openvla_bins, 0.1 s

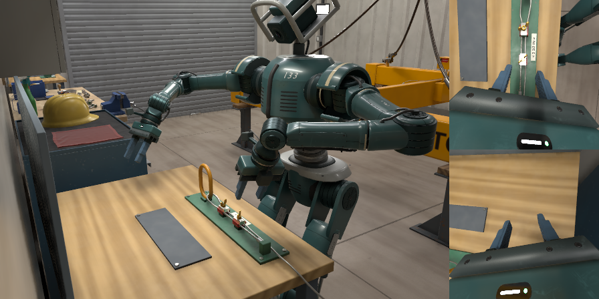R -314 26 1323, -40 90 -18, -73 -19 65, 54. L 65 119 1030, -24 74 62, 94 1 35, 50. Base. Camera 558, -2 -95 -31

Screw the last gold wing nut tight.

128 128 128 128 128 128 125 131 127 123 142 101 121 115 128 128 128
